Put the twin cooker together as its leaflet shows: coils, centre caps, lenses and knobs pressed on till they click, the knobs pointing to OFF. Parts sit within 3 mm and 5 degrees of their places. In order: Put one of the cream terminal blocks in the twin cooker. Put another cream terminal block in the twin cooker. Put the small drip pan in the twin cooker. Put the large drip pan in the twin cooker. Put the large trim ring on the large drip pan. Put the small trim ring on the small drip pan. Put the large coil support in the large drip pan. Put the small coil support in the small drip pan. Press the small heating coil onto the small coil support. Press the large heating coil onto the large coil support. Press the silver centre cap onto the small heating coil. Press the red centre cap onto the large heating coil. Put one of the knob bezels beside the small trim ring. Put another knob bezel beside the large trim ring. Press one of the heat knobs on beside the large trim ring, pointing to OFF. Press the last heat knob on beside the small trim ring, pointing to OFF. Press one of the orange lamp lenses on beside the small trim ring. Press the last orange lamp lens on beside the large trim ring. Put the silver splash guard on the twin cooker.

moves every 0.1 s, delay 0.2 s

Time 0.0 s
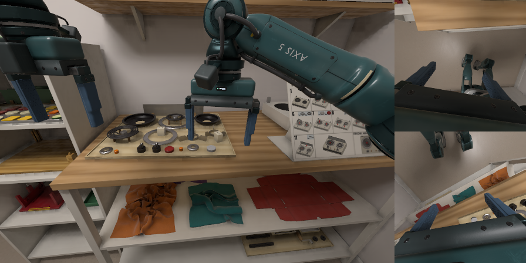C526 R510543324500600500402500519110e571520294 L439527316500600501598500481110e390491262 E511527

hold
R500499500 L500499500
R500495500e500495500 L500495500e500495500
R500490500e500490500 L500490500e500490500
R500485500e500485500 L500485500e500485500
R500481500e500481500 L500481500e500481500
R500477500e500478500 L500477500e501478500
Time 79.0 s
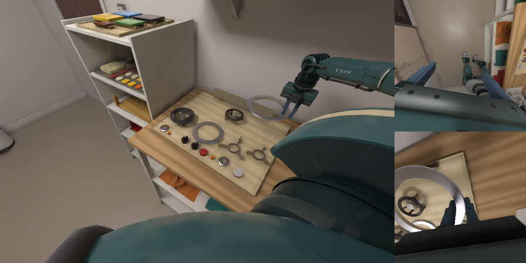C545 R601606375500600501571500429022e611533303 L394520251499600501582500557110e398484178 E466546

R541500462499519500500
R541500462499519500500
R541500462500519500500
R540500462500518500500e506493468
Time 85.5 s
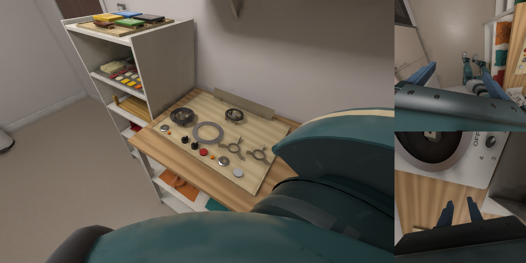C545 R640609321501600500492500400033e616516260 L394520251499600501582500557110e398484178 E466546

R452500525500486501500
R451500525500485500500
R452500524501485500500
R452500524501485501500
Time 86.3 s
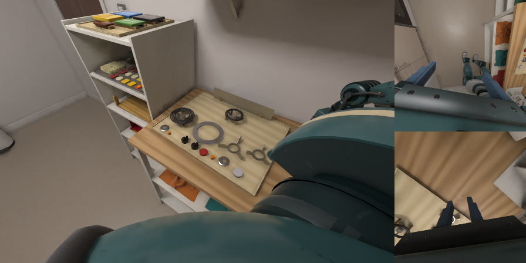C545 R601609341501600500534500406033e616518279 L394520251499600501582500557110e398484178 E466546

R450500522500485501500
R450500522500485501500
R451500521500484500500
R450500521500484500500
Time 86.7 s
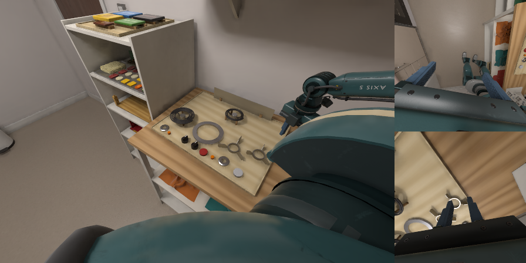C545 R579609351500600500555500416033e614525294 L394520251499600501582500557110e398484178 E466546

R450500522500485500500
R450500522500485500500
R451500521501485501500
R450500521501485501500
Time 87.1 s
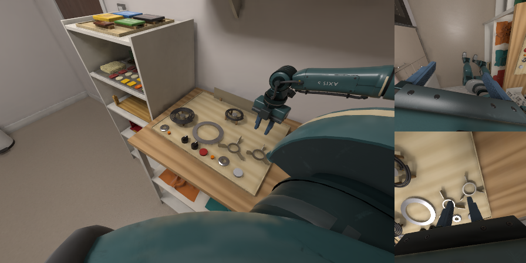C545 R557609360501600499573499431033e607536311 L394520251499600501582500557110e398484178 E466546

R450499521500485500500
R449499522500486500500e462521534
R450500522500487500500
R450500522501487500500
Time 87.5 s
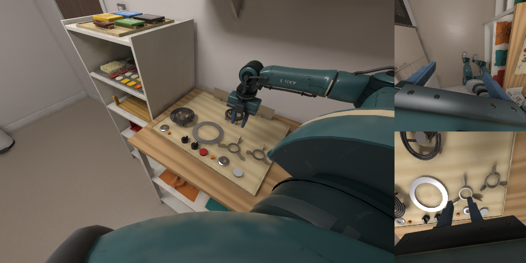C545 R536608369500600499586500450033e592547326 L394520251499600501582500557110e398484178 E466546

R451501521501487500500
R451501521500488500500
R453508520500489500500
R455518519501489500500
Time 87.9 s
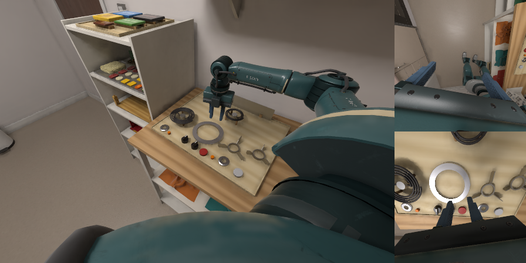C545 R512609380501600499595499469033e572553337 L394520251499600501582500557110e398484178 E466546

R466528515501491500500
R479534509501493501500
R492532504501495501500
R498524501501497500500
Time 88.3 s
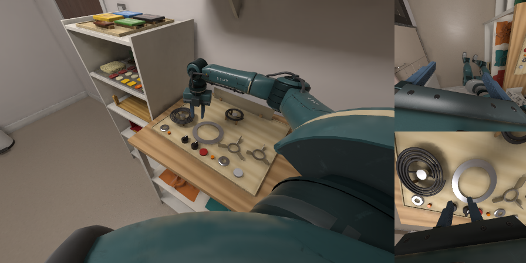C545 R497617386501600499598499481033e555559341 L394520251499600501582500557110e398484178 E466546

R500513500
R500505500
hold
hold
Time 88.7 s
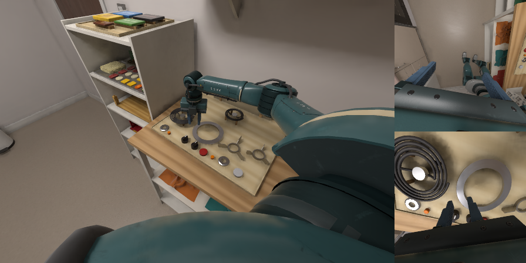C545 R496626387501600500599499486033e553561340 L394520251499600501582500557110e398484178 E466546

hold
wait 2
R501507500
R501515500499499501500
R500522500
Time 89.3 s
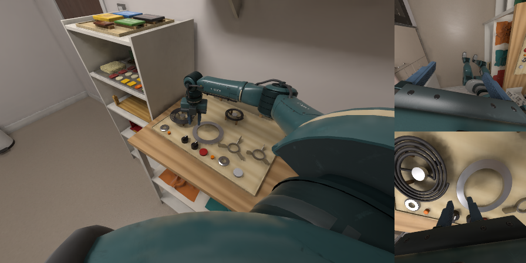C545 R496628387500600500599500486033e553562340 L394520251499600501582500557110e398484178 E466546

R500524500
R500520500
R500514500
R500507501
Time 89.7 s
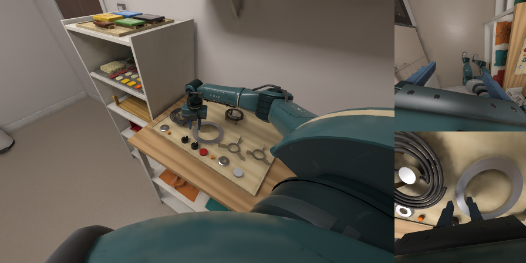C545 R496637387500600499599500486033e552565339 L394520251499600501582500557110e398484178 E466546

hold
R500500500
R500500500500500500480
hold
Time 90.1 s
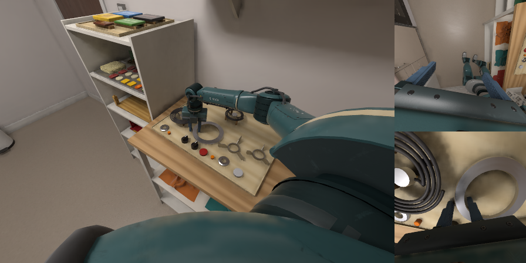C545 R496638387500600499599500486033e551566339 L394520251499600501582500557110e398484178 E466546

hold
hold
hold
hold
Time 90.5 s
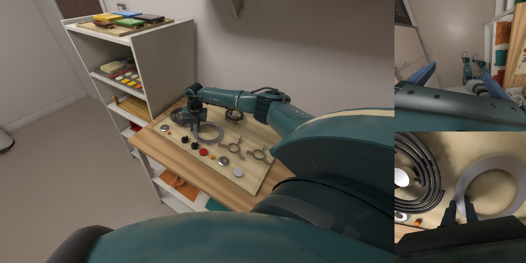C545 R496638387500600499599500486021e551566339 L394520251499600501582500557110e398484178 E466546

R500493500
R500485500500500500490
R500474500
R500466500
R500459500
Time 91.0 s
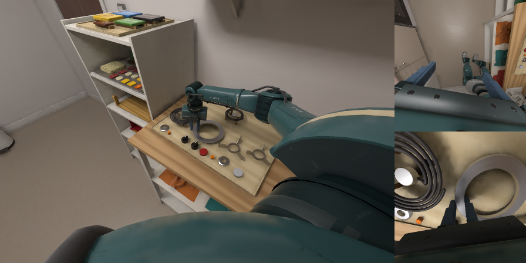C545 R496634387500600499599500486021e553564340 L394520251499600501582500557110e398484178 E466546

R500455499
R501458500
R500465500
R500475500
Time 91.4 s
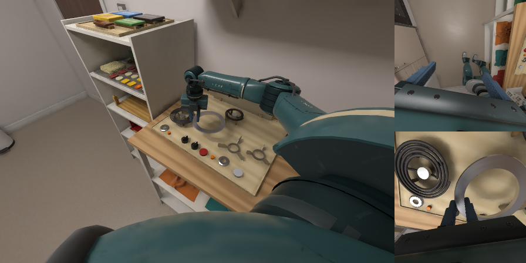C545 R496616387499600500599500486021e555557341 L394520251499600501582500557110e398484178 E466546

R500484500
R500492500
hold
hold
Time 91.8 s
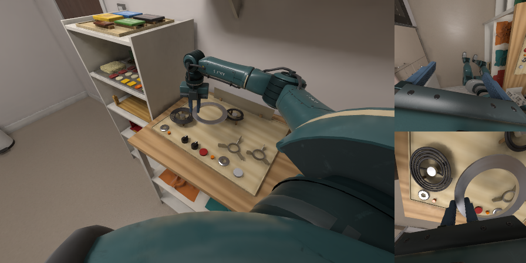C545 R496606387500600499599500486021e556554342 L394520251499600501582500557110e398484178 E466546

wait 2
B497499499
B489495497
B477489494
B465484491
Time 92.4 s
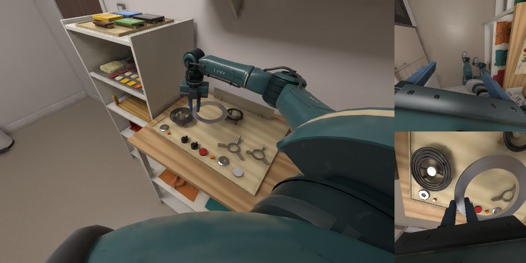C545 R496607387500600499599500486021e555554342 L394520251500600500582500557110e398484178 E466546

B455479488
B448476486
B445475485
B443474484
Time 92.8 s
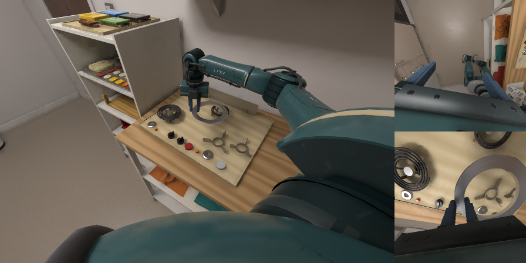C545 R496606387500600499599500486021e556554342 L394520251499600501582500557110e398484178 E466546

B445475485
B449477486
B457481488
B467485491
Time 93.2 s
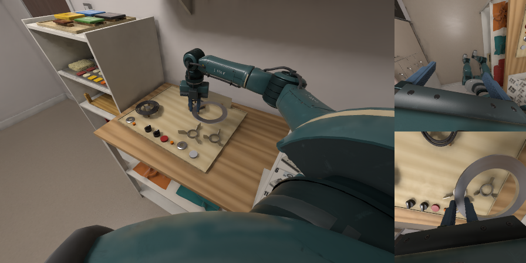C545 R496606387499600499599501486021e552554344 L394520251499600501582501557110e395484179 E466546

B478490494
B490495497
hold
hold
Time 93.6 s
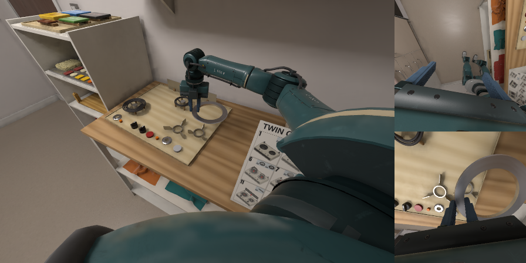C545 R496606387499600499599501486021e555554342 L394520251499600501582501557110e397484178 E466546

hold
hold
hold
hold
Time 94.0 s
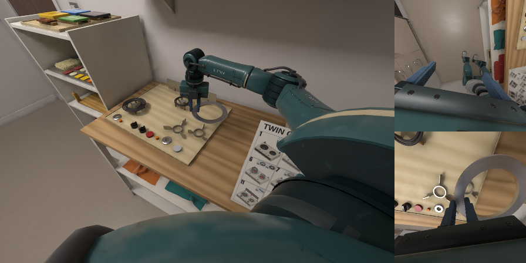C545 R496606387500600499599500486021e556554342 L394520251499600501582500557110e398484178 E466546

hold
R508500497
R519500494
R532500491500499500500
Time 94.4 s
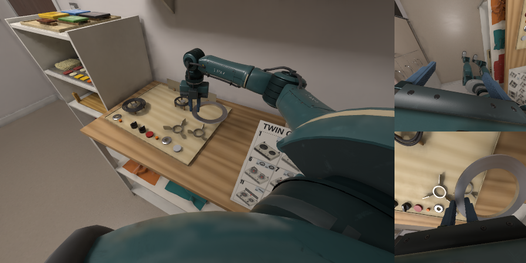C545 R497606386500600499599500486021e557554342 L394520251499600501582500557110e398484178 E466546

R541500488
R549500485
R552499484499499500500
R555500483499498500500
